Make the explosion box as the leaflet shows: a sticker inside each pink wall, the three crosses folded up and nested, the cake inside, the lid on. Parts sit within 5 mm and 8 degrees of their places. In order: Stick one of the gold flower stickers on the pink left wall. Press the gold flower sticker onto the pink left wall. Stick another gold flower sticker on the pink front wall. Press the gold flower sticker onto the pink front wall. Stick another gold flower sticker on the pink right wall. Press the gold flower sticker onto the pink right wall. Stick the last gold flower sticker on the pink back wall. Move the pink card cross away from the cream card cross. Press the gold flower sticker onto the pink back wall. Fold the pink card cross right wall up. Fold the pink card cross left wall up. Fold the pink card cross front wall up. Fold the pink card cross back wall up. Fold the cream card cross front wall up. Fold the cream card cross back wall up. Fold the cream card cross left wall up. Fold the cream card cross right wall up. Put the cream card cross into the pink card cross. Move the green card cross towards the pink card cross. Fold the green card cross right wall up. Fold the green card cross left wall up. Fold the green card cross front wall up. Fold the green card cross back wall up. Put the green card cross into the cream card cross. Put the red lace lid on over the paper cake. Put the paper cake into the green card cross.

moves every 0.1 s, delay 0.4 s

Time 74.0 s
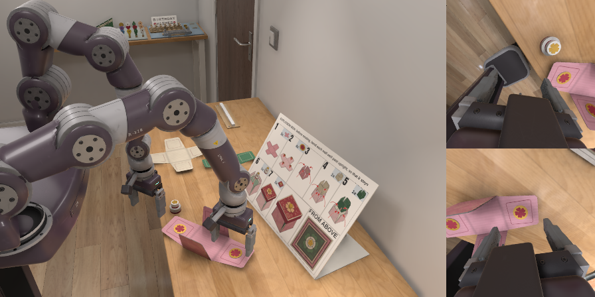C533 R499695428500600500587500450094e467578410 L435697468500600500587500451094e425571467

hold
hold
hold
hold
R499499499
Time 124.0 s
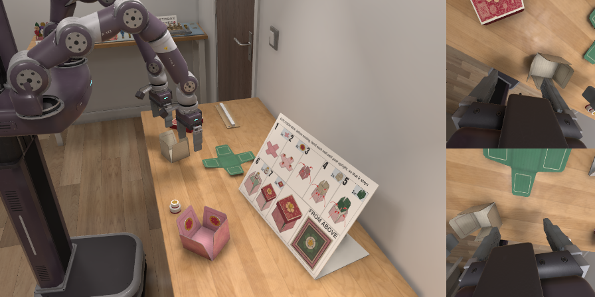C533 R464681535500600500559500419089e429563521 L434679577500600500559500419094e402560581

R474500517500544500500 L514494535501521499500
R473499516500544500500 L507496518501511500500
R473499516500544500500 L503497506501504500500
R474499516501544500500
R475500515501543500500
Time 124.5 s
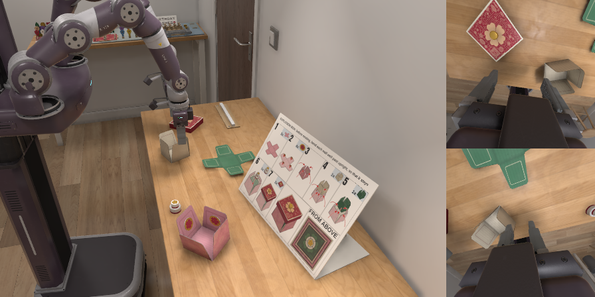C533 R455681541501600500509500400034e425561526 L442676597500600499521499402094e405560593

R480500512500535500500
R485500508500524500500
R492499505500513500500
hold
R499499499501501500500
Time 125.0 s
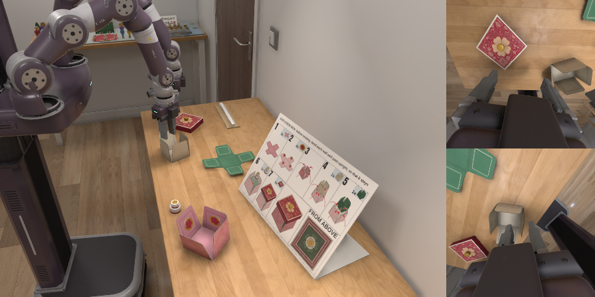C533 R442681550501600500436500423034e418558534 L444675602500600500511500401094e406560595

R499499499
hold
hold
R499507500500500501500
R499516500500501501500
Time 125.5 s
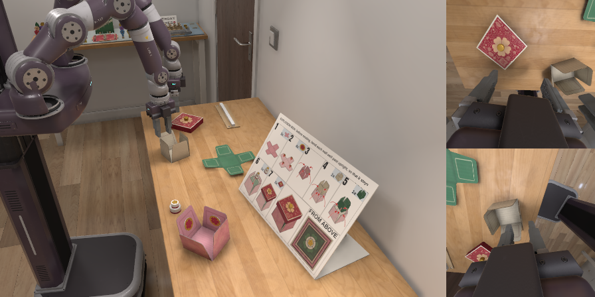C533 R438681552500600500420500441034e416558536 L445675602500600500511500401094e406560595

R499522500
R499522500
R500517500
R499511499
R499505499
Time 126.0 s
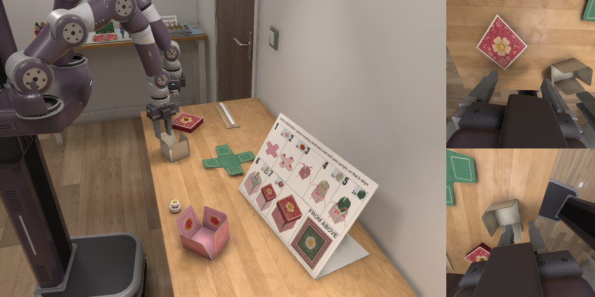C533 R438684552499600500419499441034e417561537 L444675602500600500511500401094e406560595

hold
hold
R499499499500500500466
hold
hold
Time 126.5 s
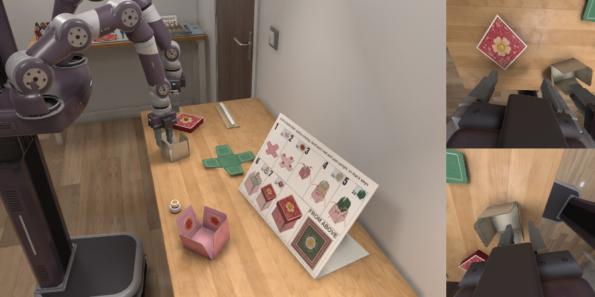C533 R438692553499600500419499441034e419568538 L444675602500600500511500401094e406560595

hold
R499497499
R499485499
R499471499
R499464499
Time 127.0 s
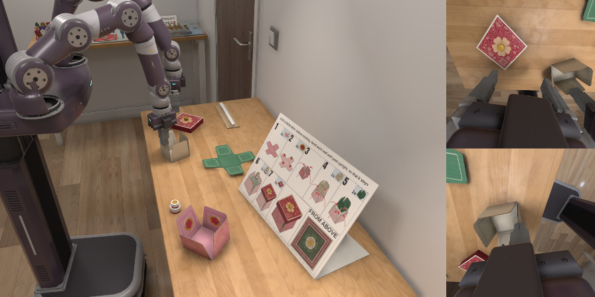C533 R438692553499600500419499441001e420568538 L445675602500600500511500401094e406560595

R499466499 L498499499
R499478499
hold
hold
hold
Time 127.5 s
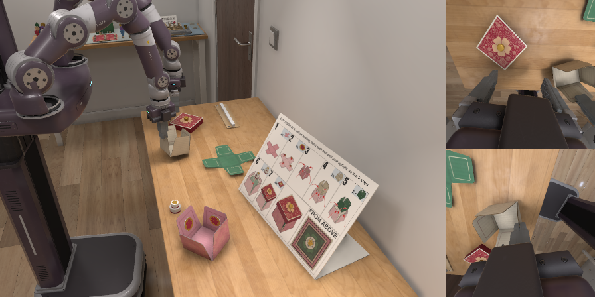C533 R438682552500600500419500441000e417560536 L445675602500600500511500401094e406560595

R499499500 B501497499
B504489496
B509476491
B514463486
R502500494 B518453483
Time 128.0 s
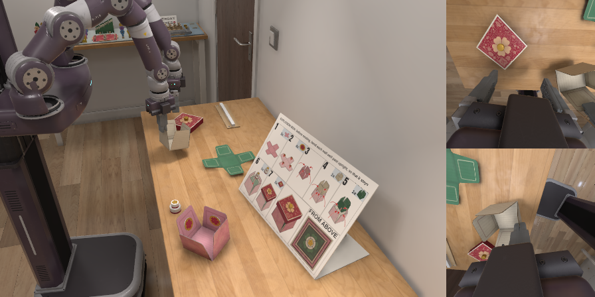C533 R438677552499600500419499441000e415555535 L444675602500600500511500401094e406560595

B521446480
B522440478
B523438477
B522439477
B521444479
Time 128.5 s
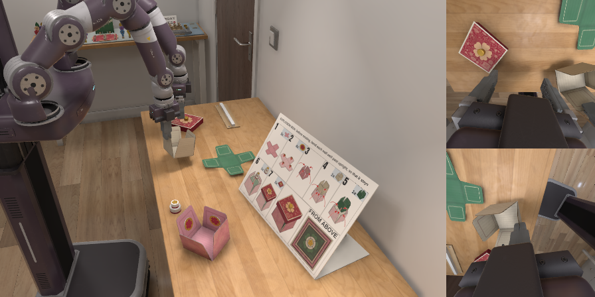C533 R445677536499600500417499444000e422555518 L453675585500600500508500400094e414560579

B518451482
B515460485
B510472489
B506486494
hold
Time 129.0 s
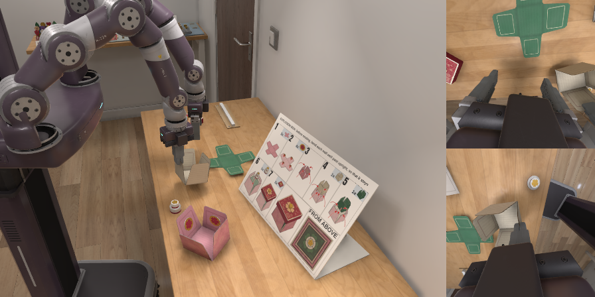C533 R459677498499600500413499451000e434555483 L471675545500600500500500400094e431560544

hold
hold
hold
hold
hold
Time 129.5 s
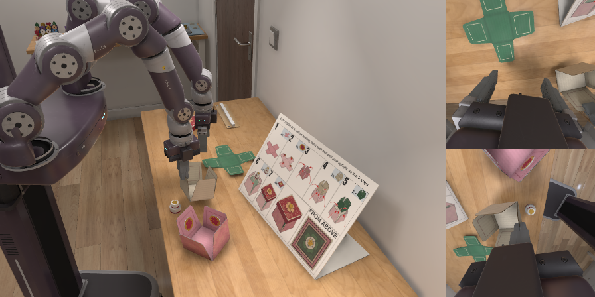C533 R463677481499600500411500454000e438555468 L477675529500600500496500400094e438560529

hold
hold
R494489491500497499500
R489478479500493499500
R485467464500489500500
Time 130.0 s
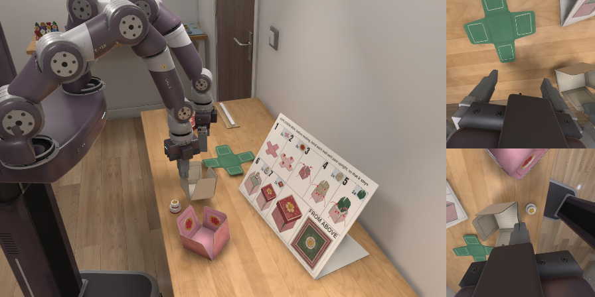C533 R463677482499600500411499454000e438555468 L477675530500600500496500400094e438560529

R484462453500486500500
R491466444500484500500
R501475439500484501500
R517486438499484501500
R532495441499484500500
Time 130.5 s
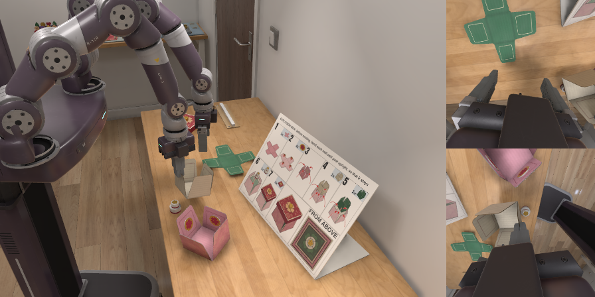C533 R459667472500600500417500444000e432543458 L477675530500600500496500400094e438560529

R542499445499485500500
R545499450499486500500
R539499460499488500500
R530499472499491499500
R516499484499495499500
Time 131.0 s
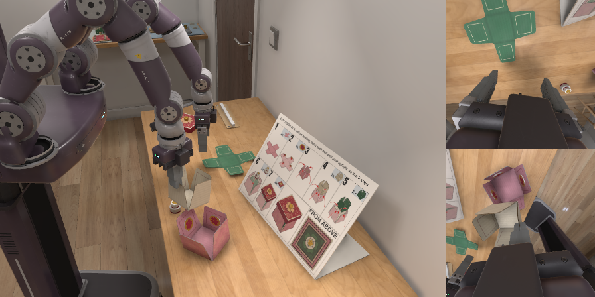C533 R465658445500600501434501425000e432539441 L477675530500600500497500400094e438561529

R507498493
hold
hold
hold
R489500506499500500500
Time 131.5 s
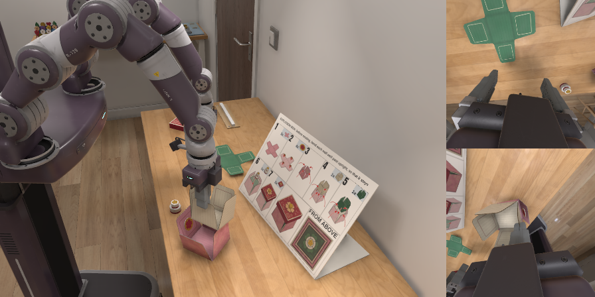C533 R482659427500600501449501414000e439545430 L477675530500600500496500400094e438560529

R480503512
R478511514
R482519512
R489527506
R496531502
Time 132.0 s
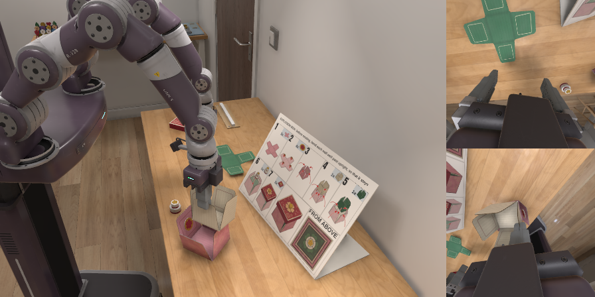C533 R481659428500600500449500414000e439545431 L477675530500600500496500400094e438560529

R500532500
R500532499
R501530499
R502527498
R504524500
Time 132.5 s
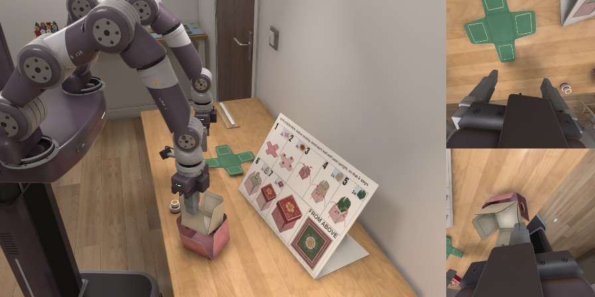C533 R474670432500600499449499414000e442550433 L477675530500600500496500400094e438560529

R505520502
R504514504
R503508503
R501503502
hold
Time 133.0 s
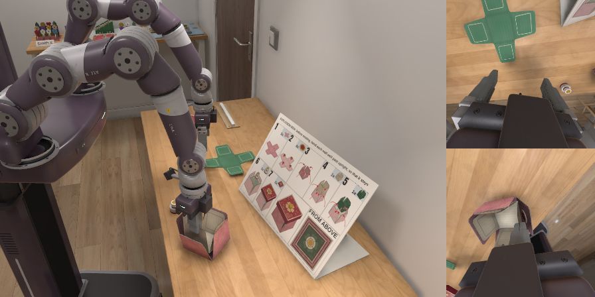C533 R476685432500600500449499414000e449562433 L477675530500600500496500400094e438560529

hold
hold
hold
R499501501
R498503502
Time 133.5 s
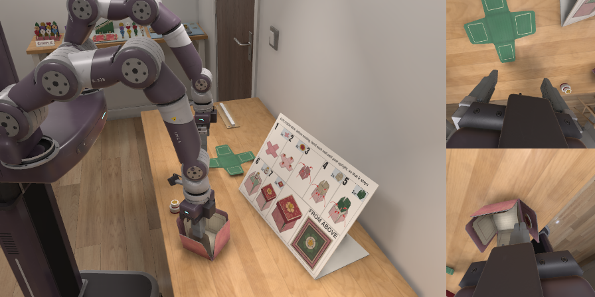C533 R477690433500600500449500414000e451567434 L477675530500600500496500400094e438560529

R497504502500499500500
R497503502
hold
hold
hold
R499499500500500500513
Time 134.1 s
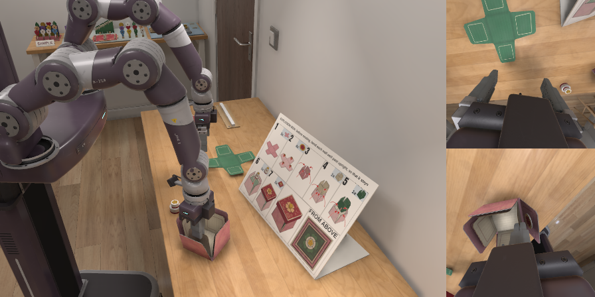C533 R476691434500600500450500413000e452568434 L477675530500600500496500400094e438560529

hold
hold
hold
R499491500
R499477500
R499465500
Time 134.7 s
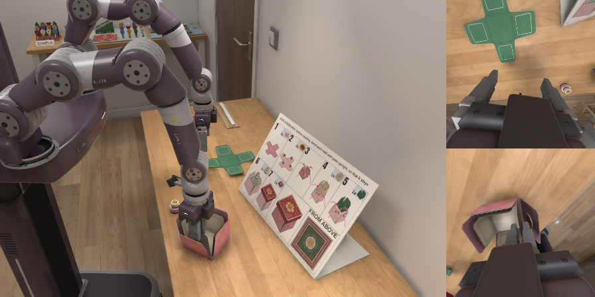C533 R476692434500600500450500413014e452568434 L477675530500600500496500400094e438560529

R498461500
R498470500
R499485500
hold
hold
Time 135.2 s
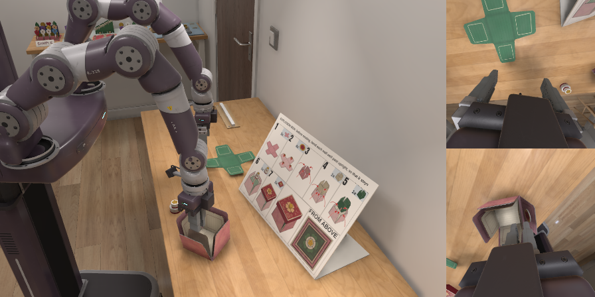C533 R476681434500600500450500413014e449561434 L477675530500600500496500400094e438560529

hold
R498499500 L500508505500496500481
L501518512500491500500
R499499500 L502532520500485500500
L504539524500481499500
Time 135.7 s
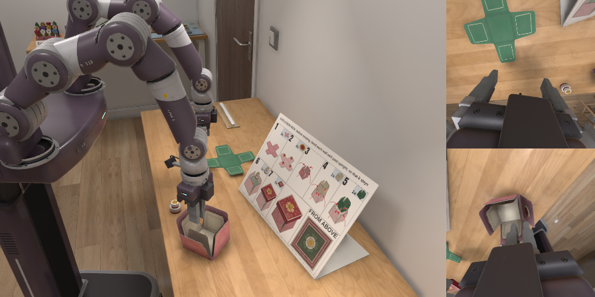C533 R477676434500600500450500413014e445555435 L477675530500600500496500400094e438560529

L503536522500482499500
L502525516501487499500
L500512508501493499500
L499503503
hold
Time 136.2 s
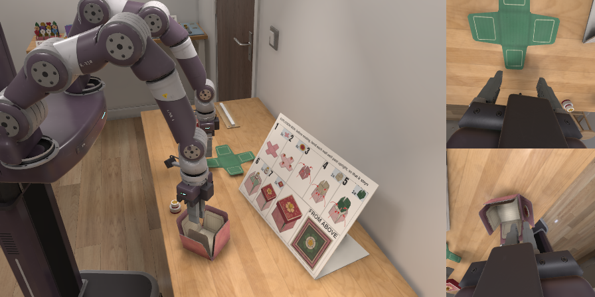C533 R476676434500600500450500413014e445555434 L479689538499600499519499402075e443570534

hold
hold
L497508500500499500500
L494518500
L493524500500499500500
